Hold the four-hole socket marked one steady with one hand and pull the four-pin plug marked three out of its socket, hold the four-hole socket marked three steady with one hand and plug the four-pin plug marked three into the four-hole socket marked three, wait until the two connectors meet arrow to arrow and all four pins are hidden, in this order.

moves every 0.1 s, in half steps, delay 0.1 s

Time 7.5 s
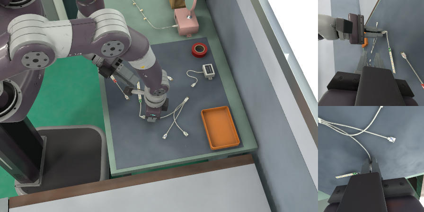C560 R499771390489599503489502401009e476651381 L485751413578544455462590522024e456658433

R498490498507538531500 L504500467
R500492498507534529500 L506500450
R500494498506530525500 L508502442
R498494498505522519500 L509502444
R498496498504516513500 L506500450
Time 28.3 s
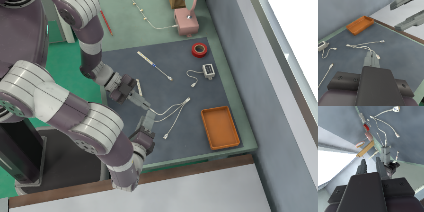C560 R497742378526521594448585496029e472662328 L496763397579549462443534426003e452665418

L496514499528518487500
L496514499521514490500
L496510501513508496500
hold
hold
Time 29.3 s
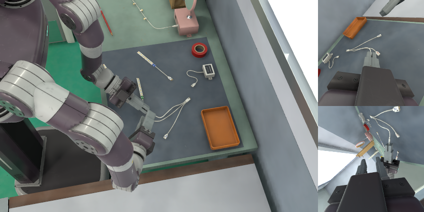C560 R497742378526521594448585496029e472662328 L495767396578550462438554443003e452668417

hold
hold
hold
hold
hold
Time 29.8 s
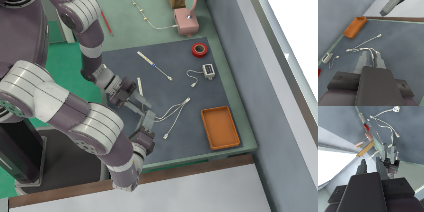C560 R497742378526521594448585496029e472662328 L495767396578550462438554443027e452668417

L489492506
L470480515
L460458527
L466432536
L476422539
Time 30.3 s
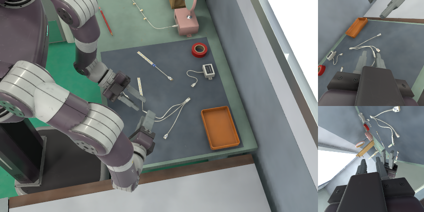C560 R497742378526521594448585496029e472662328 L489760400578550462437554443027e451664418

L486426535
L491436528
L494450521
L496468515
L499484508
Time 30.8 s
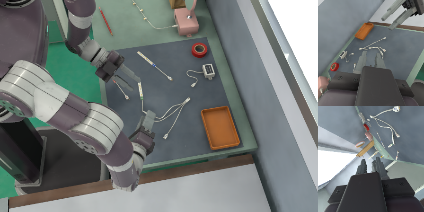C560 R497742379526521594448585496029e472662328 L486743408578550462437553443027e451646424

hold
L498498500
hold
hold
hold
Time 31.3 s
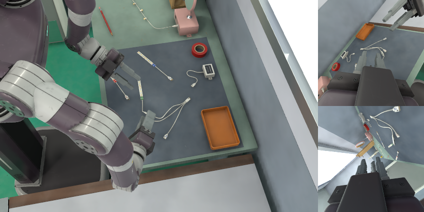C560 R497742378526521594448585496029e472662328 L486742408578550462438554443027e451645425

hold
hold
hold
hold
hold
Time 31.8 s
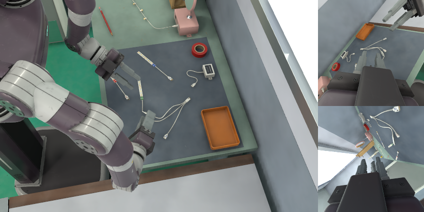C560 R497742379526521594448585496029e472662328 L486742408578550462438554443027e451645425

hold
hold
hold
hold
hold
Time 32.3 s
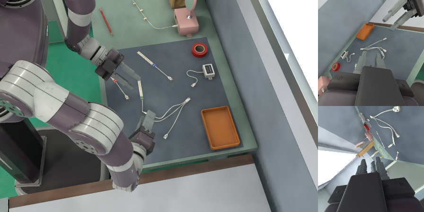C560 R497742378526521594448585496029e472662328 L486742408578550462438554443027e451645425

hold
hold
hold
hold
hold
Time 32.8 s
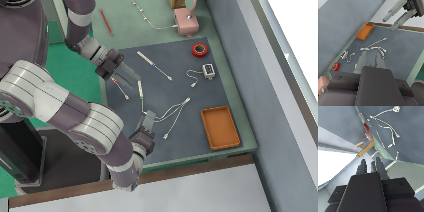C560 R497742378526521594448585496029e472662328 L486742408578550462438554443027e451645425

done
